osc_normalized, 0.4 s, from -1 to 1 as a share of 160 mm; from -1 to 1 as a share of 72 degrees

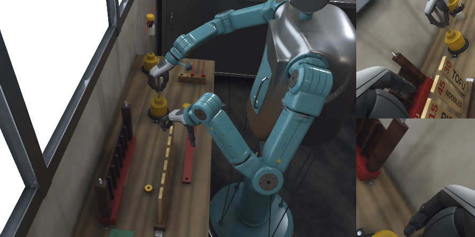R 520 -119 146, 3 2 -100, 94 35 3, 3, tips 17 34 124, 21 51 124, 4 52 124. L 397 230 228, 0 0 -100, -82 57 0, 96, tips 15 12 123, 21 -106 124, 4 -106 125. Base. Camera 349 1058 1065, 5 -74 -68, -99 -10 4

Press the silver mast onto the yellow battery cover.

[0.002, 0.001, 0.110, 0.000, 0.000, 0.000, 1.00, 0.000, 0.000, 0.000, 0.000, 0.000, 0.000, 0.000, 0.000, 0.000, 0.000, 0.000, 0.000, 0.000, 0.000, 0.000, -1.00, 0.000, 0.000, 0.000, 0.000, 0.000, 0.000, 0.000, 0.000, 0.000, 0.000, 0.000, 0.000]
